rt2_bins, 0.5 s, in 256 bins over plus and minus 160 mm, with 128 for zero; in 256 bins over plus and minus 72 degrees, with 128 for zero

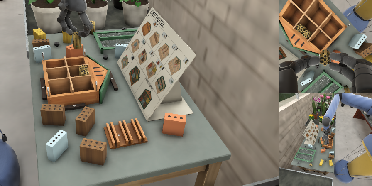R 613 -260 166, 1 -1 -100, -51 86 -1, 25, tips 0 -27 159, 15 20 160, -15 21 160. Base. Camera 281 -1409 754, 40 69 -60, 89 -45 7

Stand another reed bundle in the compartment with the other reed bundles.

0 91 55 121 128 128 112 238 128 125 130 128 130 129 128 130 129 128 128 128
